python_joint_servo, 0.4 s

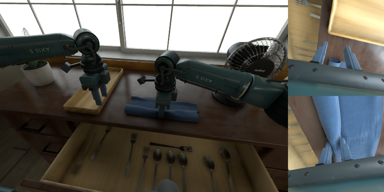R joints 86 12 -84 83 -95 95 -19, 474 2 174, 0 0 -100, 100 0 0, 20. L joints 108 50 -103 102 -79 89 -39, 461 238 228, 0 0 -100, 100 1 0, 42. Torso joints 245. Base. Camera 114 14 541, 77 13 -63, 16 -99 0
right.servo_j([1.505, 0.208, -1.464, 1.454, -1.650, 1.655, -0.328])
right.gripper.move(0.020)
left.servo_j([1.890, 0.881, -1.799, 1.782, -1.371, 1.548, -0.686])
left.gripper.move(0.042)
torso.move(0.245)
base.move(0.000, 0.000, 0.000)

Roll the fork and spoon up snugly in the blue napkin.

right.servo_j([1.519, 0.212, -1.452, 1.451, -1.630, 1.675, -0.334])
right.gripper.move(0.032)
left.servo_j([1.888, 0.872, -1.798, 1.776, -1.371, 1.546, -0.682])
